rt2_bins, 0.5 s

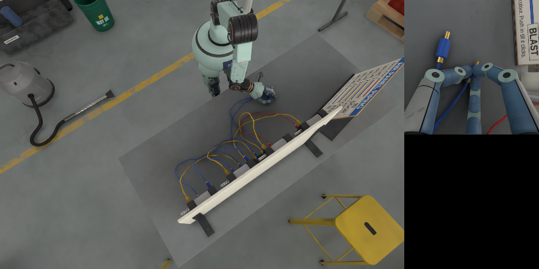R 414 30 863, 50 65 -57, 86 -31 40, 7, tips 0 -8 144, 9 5 145, -9 13 146. Base. Camera 835 -601 2083, -35 14 -93, 55 83 -8

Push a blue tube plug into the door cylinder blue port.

0 128 128 131 128 128 128 255 128 128 128 128 128 128 128 128 128 128 128 128
